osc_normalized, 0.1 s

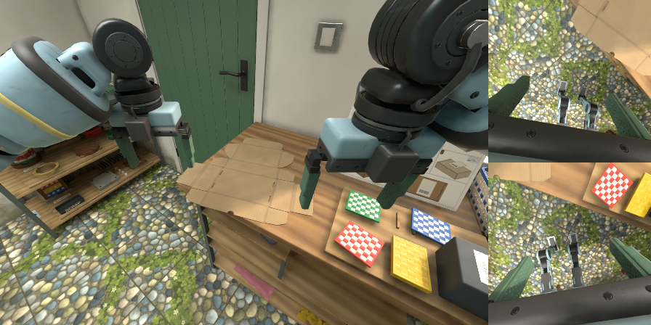R 405 -152 269, 0 0 -100, 0 -100 0, 110. L 536 172 239, 0 0 -100, 0 -100 0, 110. Base. Head 0 39. Camera 217 -1 489, 78 0 -62, 0 -100 0

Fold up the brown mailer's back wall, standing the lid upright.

[0.000, 0.000, 0.000, 0.000, 0.000, 0.000, -1.00, 0.000, 0.000, 0.000, 0.000, 0.000, 0.000, -1.00, 0.012, 0.025, -0.015, 0.000, 0.000]
